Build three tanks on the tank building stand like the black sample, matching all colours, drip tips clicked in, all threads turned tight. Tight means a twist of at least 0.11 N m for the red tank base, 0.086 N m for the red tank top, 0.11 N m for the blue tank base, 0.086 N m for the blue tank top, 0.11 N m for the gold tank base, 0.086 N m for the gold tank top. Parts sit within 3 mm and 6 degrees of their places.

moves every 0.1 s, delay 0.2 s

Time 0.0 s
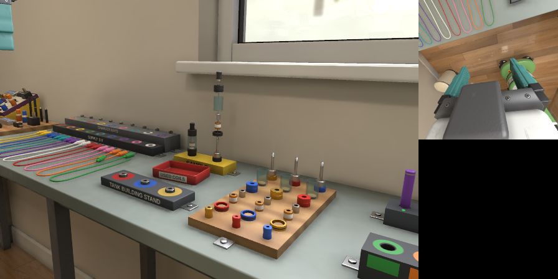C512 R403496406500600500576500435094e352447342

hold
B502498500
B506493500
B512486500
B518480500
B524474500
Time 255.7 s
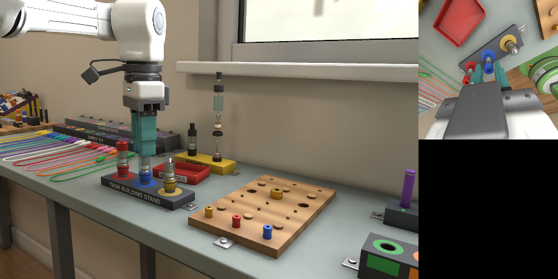C512 R470542402500600500567500426029e439482326

R500500500500442501500
R500500500500442500500
R500500500500442500500
R500499500500443500500e512512496
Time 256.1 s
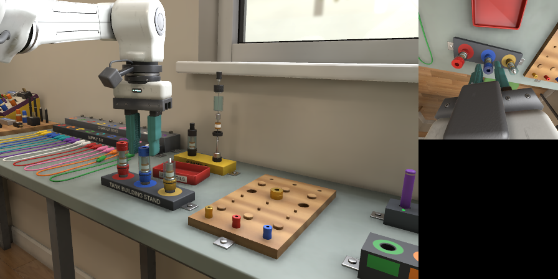C512 R470542402500600500600500500029e444488324

R500499500500443500500
R500500500500442501500
R501500499500442501500e515511497
R500500500500442500500
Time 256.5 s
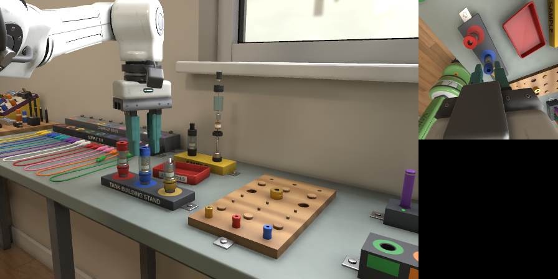C512 R470542403500600500567500574029e450494322

R500499500500443500500
R501500500500443501500e514509497
R500500500500442501500
R500500500501442500500
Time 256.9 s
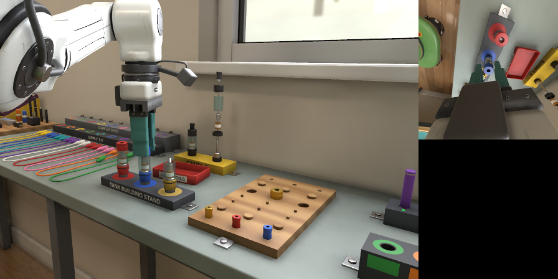C512 R470542402500600500490500600029e456498322

R500500499501442500484e514508497
R500499500500443501500
R500499501500446501500
R501500500500466500500
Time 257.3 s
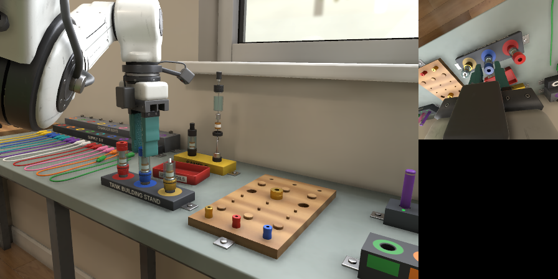C512 R470542402500600500419500559029e462501321

R500500499500487500500
hold
hold
R500500499500500500490
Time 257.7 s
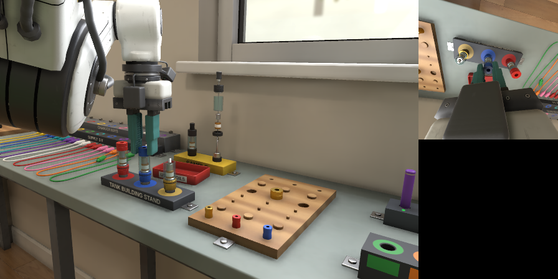C512 R470542403500600500402500521021e465502321

hold
hold
R500500499500524500500e491497500
R500500499500548500500
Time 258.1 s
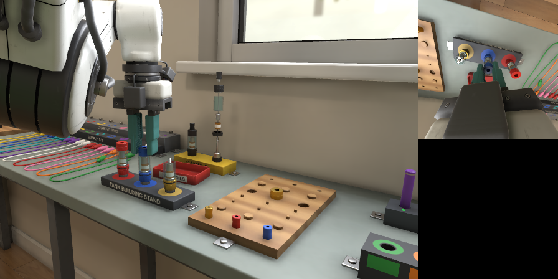C512 R470542403500600500402500521021e465502321

R500500499499558500500
R500500499499558500500e485492502
R500500499499559500500
R500500499500558500500
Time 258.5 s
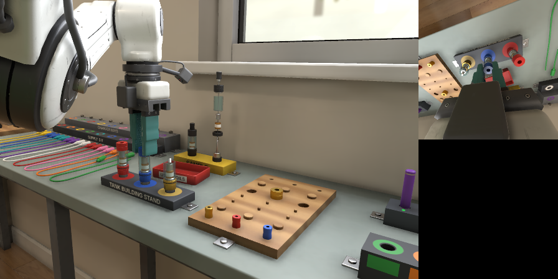C512 R470542403500600500442500581021e459499321

R500500499500558500500e483490503
R500500500499558500500
R500500500499558500500
R500500500499558500500
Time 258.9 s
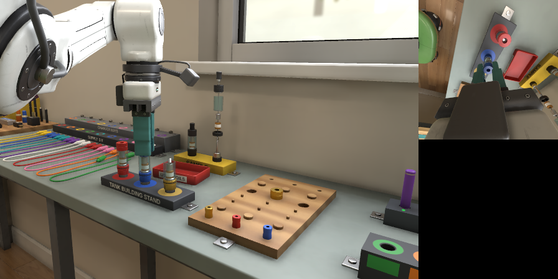C512 R470542402500600500522500597021e453495322

R500500500500558500500e484487504
R500500500500558500500
R500500500500557500500
R500500500500557500500
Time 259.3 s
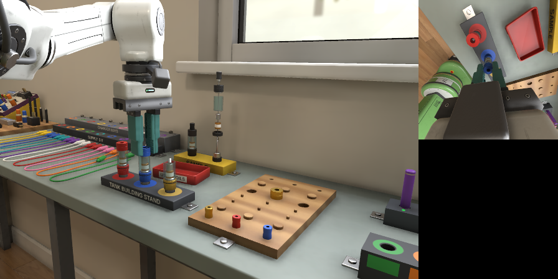C512 R470542402500600500588500548021e446491323

R500500500500558500500e486484506
R500500500499558500500
R500500500500558500500
R500500500500558500500
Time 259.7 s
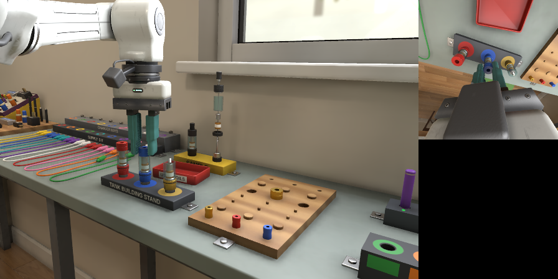C512 R470542402500600500595500468021e441484325

R500500500500558500500
R500500500500557500500e490484507
R500500500500557500500
R500500500500558500500
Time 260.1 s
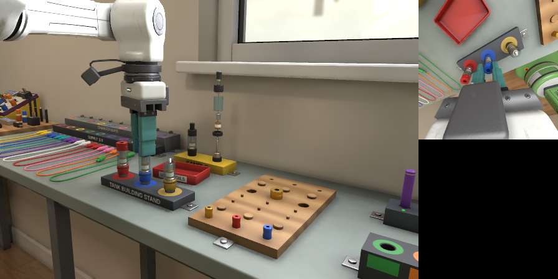C512 R470542402500600500539500408021e437479326

R500500500500558500500
R501500500500558500500
R500500500499558500500e494485507
R500500499499558500510
